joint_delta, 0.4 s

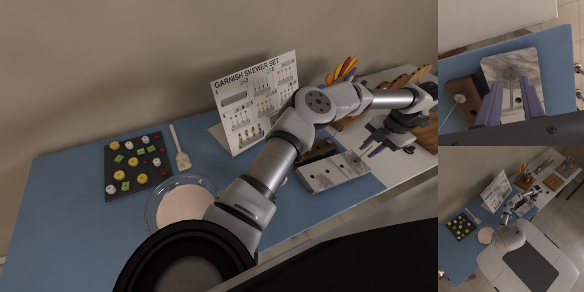R joints 52 99 105 53 74 84 -10, 391 -657 97, 0 1 -100, -100 4 0, 25. Torso joints 681. Base. Head -22 52. Camera 240 -28 605, 57 -23 -79, -38 -93 0

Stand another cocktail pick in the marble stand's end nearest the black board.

R501524487493489527504500 B500500500
